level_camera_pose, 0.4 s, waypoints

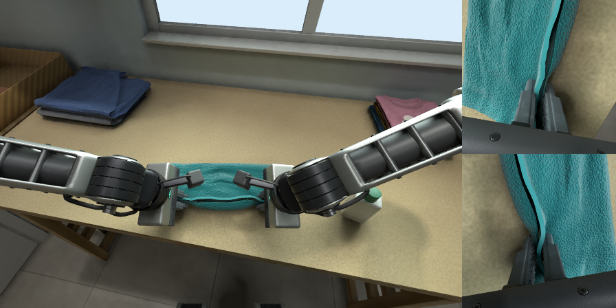R 70 438 225, -22 91 34, 1 -35 94, 11. L -111 441 228, 22 92 33, -2 34 -94, 9. Base. Head 0 50. Camera 461, 0 77 64, 100 0 0
R518610306478591534501465594011 L472610307522592533498534406009 B500500500 E500500

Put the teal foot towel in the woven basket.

R518609307479592534501465594006 L472609308522592533499534406005
